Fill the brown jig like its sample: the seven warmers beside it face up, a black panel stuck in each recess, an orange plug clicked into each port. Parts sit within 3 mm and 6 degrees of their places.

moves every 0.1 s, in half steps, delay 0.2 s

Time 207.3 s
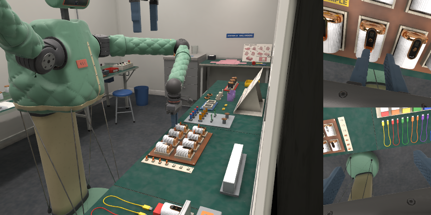C519 R489505431500600500466500406110e363444414 L513630550500600500459500409023e532538667

L475496392e517516385
L477510396e511522385
L475522397
L476530401
L476538402
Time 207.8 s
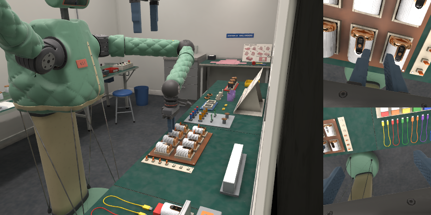C519 R489505430500600500467500406110e363443414 L508629525500600501459501409023e536539643

L480544406
L481546418
L483544428
L489532453
L493518473
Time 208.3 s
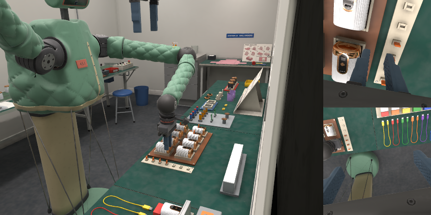C519 R489505431500600500467500406110e363443414 L503640499500600501459501409023e534548616

L495506491
hold
L499496503
hold
hold
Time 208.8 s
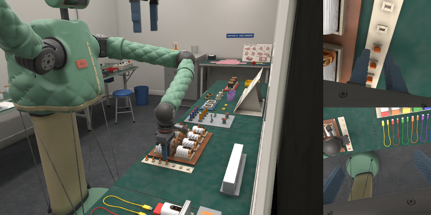C519 R489505431500600500467500406110e363443414 L501645492500600500459500409023e532552608

L499504503
L499510503
L499516503
L501518502
L499518503
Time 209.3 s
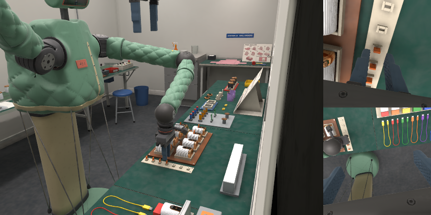C519 R489505431500600500466500406110e363443414 L501646492500600500459500409023e532553608

L499516503
L498512501
L498508501
L499502503
hold
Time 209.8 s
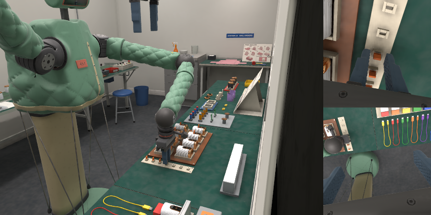C519 R489505431500600500467500406110e363443414 L501652492500600500459500409023e531556608

L499498503498498501476
hold
L499498503500500500500
hold
hold
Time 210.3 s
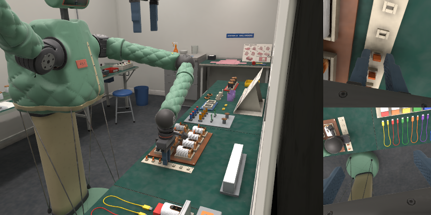C519 R489505431500600500467500406110e363443414 L501652492500600500459500409011e531557608

hold
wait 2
L501488502
L501478504
L505462509
L509450516
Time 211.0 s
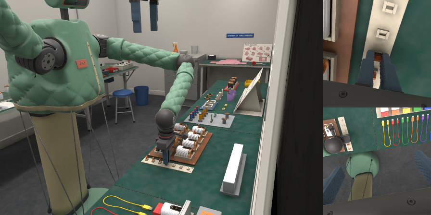C519 R489505431500600500467500406110e363443414 L501652492500600500459500409011e531556608

L522438529
L535436543
L545440555e513458553
L554448562e511462560
L555464566
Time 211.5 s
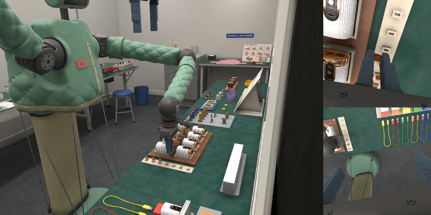C519 R489505431500600500467500406110e363443414 L507638498500600500459500409011e535545619

L561476571
L562494572
L562506572
L555518564
L545520555
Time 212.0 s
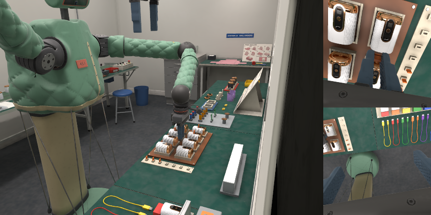C519 R489505431500600500467500406110e363443414 L521631514500600500459500409011e536541635

L530518539
L518512523
L508504510
hold
L499498503
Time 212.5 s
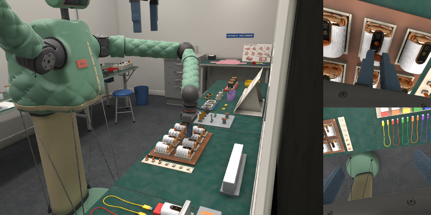C519 R489505431500600500466500406110e362443414 L532636526500600500459500409011e535542647

hold
hold
hold
L495500504
L494504506
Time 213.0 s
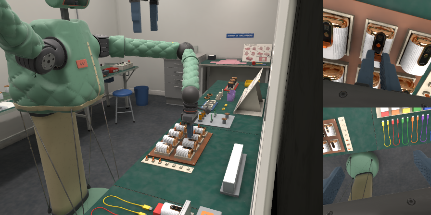C519 R489505431500600500467500406110e363443414 L532637526500600500459500409011e535543647

L494508506500502500500
L495508504
L497508503
L499506503
L499504503
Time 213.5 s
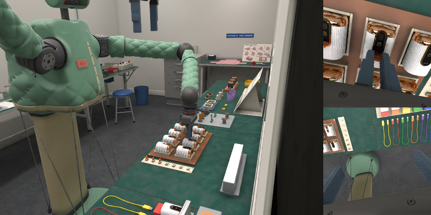C519 R489505431500600500467500406110e363443414 L531639527500600500458500409011e535544647

L499504503
L499504503
L499504503
hold
hold
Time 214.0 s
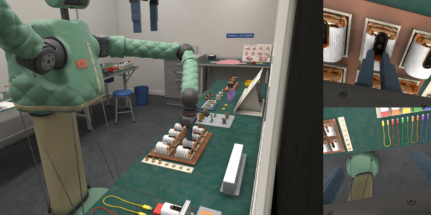C519 R489505431500600500467500406110e363443414 L531640527500600500458500409011e535545647

L499508503
L499514503
L499520503
L499522503
L499522503
hold
L499514503
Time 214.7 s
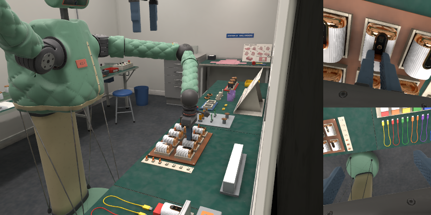C519 R489505431500600500467500406110e363443414 L531641527500600500458500409011e535545647

L499504503
L499498503
L499492503
L497488503e501494491
L497488503
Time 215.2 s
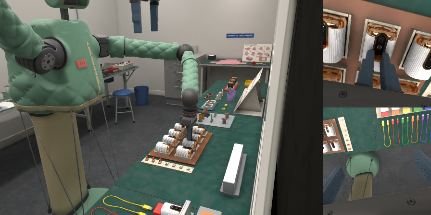C519 R490505430500600500466500406110e363443414 L532641527500600500458500409011e535545647

hold
hold
hold
hold
L498500501
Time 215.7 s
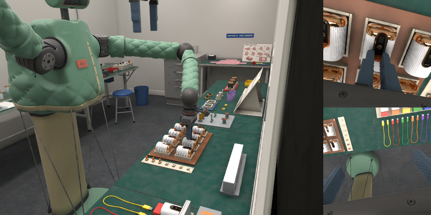C519 R489505431500600500467500406110e363443414 L531640527500600500458500409011e535544647

L496502501
L496502501
L499502503499500498513
hold
hold
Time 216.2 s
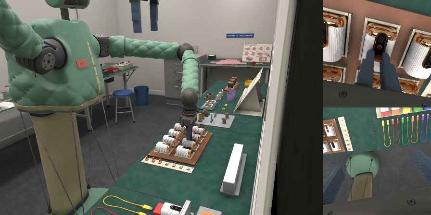C519 R489505431500600500467500406110e363443414 L531641527500600500458500409011e535544647

hold
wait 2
L496488501
L491478497
L479466486
L462460473
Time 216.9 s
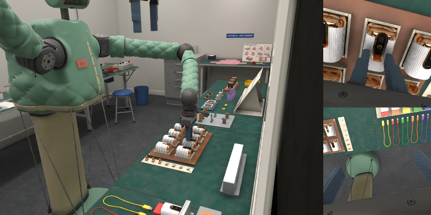C519 R489505431500600500467500406110e363443414 L531640527501600500458500409024e535544647

L441460454
L426468442
L417486434
L414506431
L418528436e493528408
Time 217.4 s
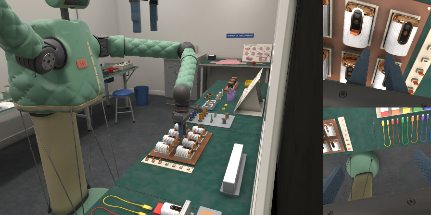C519 R489505431500600500466500406110e363443414 L517631515501600500458500409024e536542633

L421540438
L432546447
L441546456
L459534471
L475522483498500501500
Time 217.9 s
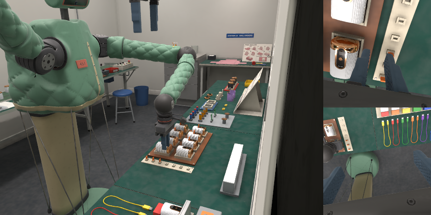C519 R489505431500600500467500406110e363443414 L499639500501600500458501409024e534548616

L487508494
hold
L499496503
hold
L499498503
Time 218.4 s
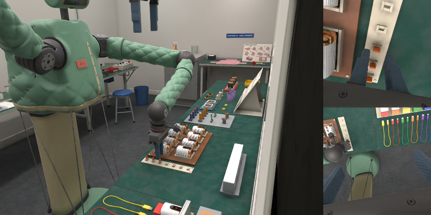C519 R489505431500600500467500406110e363443414 L493645495500600500458500409024e532552610

L499504503
L499510503
L499514503
L501518502
L501518502500498500500
L499518503
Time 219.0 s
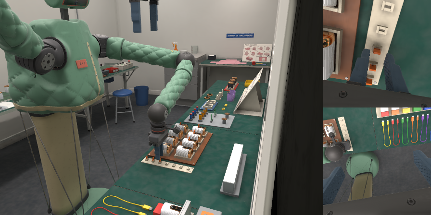C519 R489505431500600500466500406110e363443414 L493648495500600500458500409024e532554609

L499512503
L499508503
L499502503
hold
L499498503500500500476
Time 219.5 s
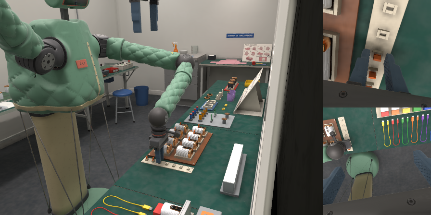C519 R489505431500600500467500406110e363443414 L494652495500600500459500409024e531556609

hold
hold
hold
hold
hold
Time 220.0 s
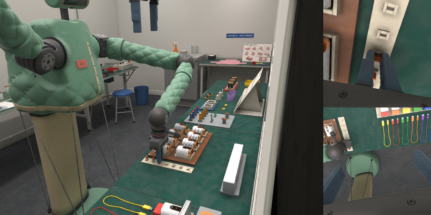C519 R489505431500600500467500406110e363443414 L494652495500600500459500409011e531556609

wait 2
L499488503
L499476504
L502458514
L507442527
L514430548
L520430567
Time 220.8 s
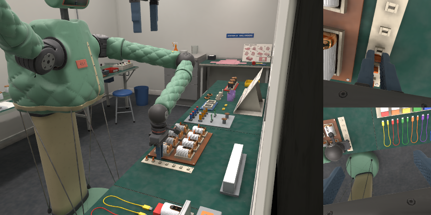C519 R489505431500600500467500406110e363443414 L494646497500600500459500409010e532554610

L527438588
L530454598
L532476605
L532496603e499488599
L528514592e495498588
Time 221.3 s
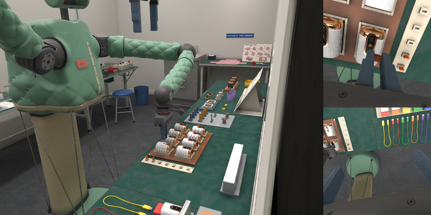C519 R489505431500600500467500406110e363443414 L500632517500600499459499409010e535543631

L524520579e493502568
L517520558
L509514535
L504506518
hold
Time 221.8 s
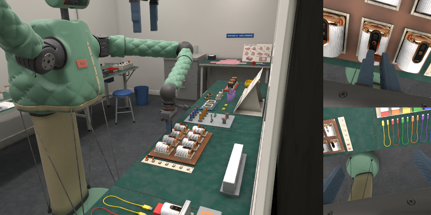C519 R489505431500600500466500406110e363443414 L507636537500600500459500409010e534542653

hold
L498498501
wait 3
L501498502
hold
hold
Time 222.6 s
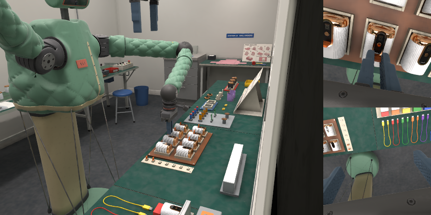C519 R489505431500600500467500406110e363443414 L507637538500600500459500409010e534542655

hold
L496502501
L494504502
L495506504
L497508503
L497508503
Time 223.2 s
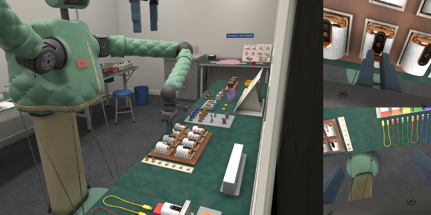C519 R489505431500600500467500406110e363443414 L507637538500600500459500409010e534543655

L499506503
L499506503
L499506503
L499504503
L499504503
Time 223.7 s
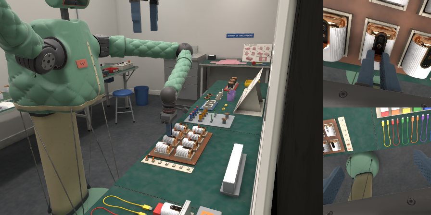C519 R489505431500600500467500406110e363443414 L506640538500600500459500409010e534544654

hold
L499504503500502500500
hold
hold
L499510503
L499516503
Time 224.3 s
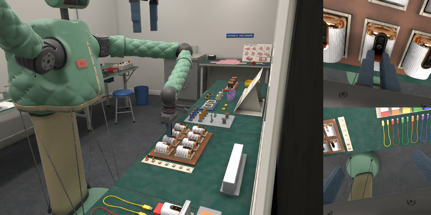C519 R489505431500600500467500406110e363443414 L506640538500600500458500409010e534544654

L499520503
L499524503
L499526503
L499524503
L497516503
L497508503
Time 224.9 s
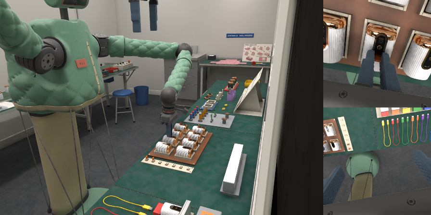C519 R489505431500600500467500406110e363443414 L507641538500600500458500409010e534545654

L497500503
L497494503
L497492503
L497490503
hold
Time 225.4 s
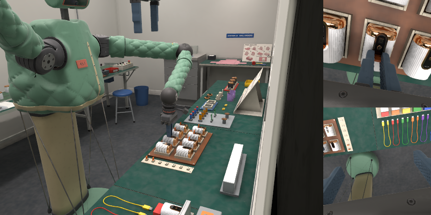C519 R490505430500600500466500406110e363444414 L507641538500600500458500409010e534545654

hold
hold
hold
L500500500
L498504501
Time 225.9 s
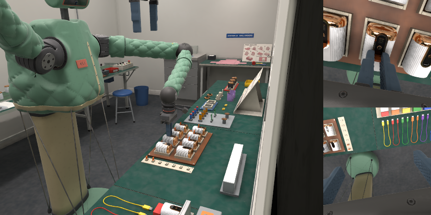C519 R489505431500600500467500406110e363443414 L506640538500600500458500409010e534544655

L499504503
L499502503499500498513
hold
L497502503500500500500
L499500503
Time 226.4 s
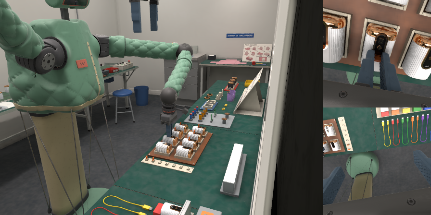C519 R489505431500600500467500406110e363443414 L506640538500600500458500409016e534545654

hold
hold
hold
L498488501
L495480497
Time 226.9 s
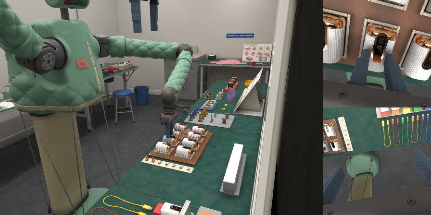C519 R489505431500600500467500406110e363443414 L506641538500600500458500409023e534545654

L488466483
L478460465
L469460443
L459470427e508496415
L454486418e505502399
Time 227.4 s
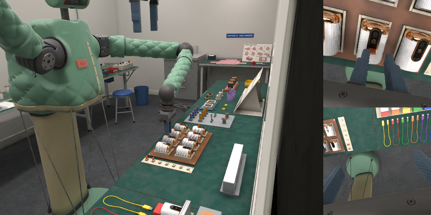C519 R489505431500600500466500406110e363443414 L504635534500600500458500409023e534543650

L450504413
L449528416
L454540423
L461548433
L470544447
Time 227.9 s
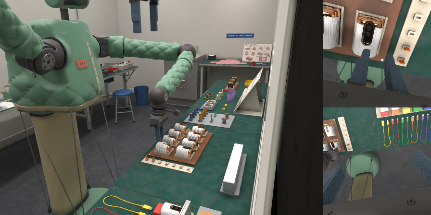C519 R489505430500600500467500406110e363443414 L491636510500600501458501409023e535547621

L478534465
L485520480
L493510492
hold
hold
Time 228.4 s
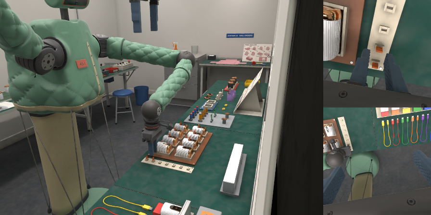C519 R489505431500600500467500406110e363443414 L486645499500600501458500409023e532553611

hold
hold
L498502501
L498508501
L499516503
L499518503
